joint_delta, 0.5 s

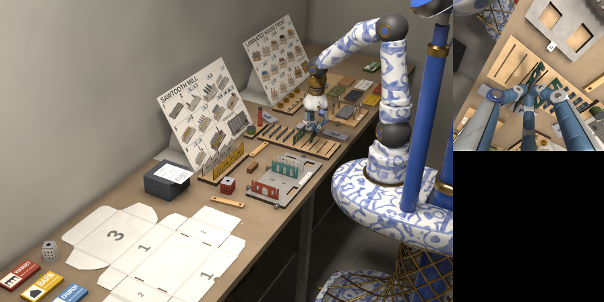R joints 45 7 33 129 -8 45 -15, 375 -87 80, 0 -4 -100, 99 14 0, 0, tips 0 -9 147, 5 5 146, -6 5 145. Torso joints 514. Base. Camera -367 1712 1180, 45 -72 -53, -85 -53 -1

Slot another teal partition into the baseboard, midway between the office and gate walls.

R399463578491454562495500t500514493i486490489m514491491 B500500500
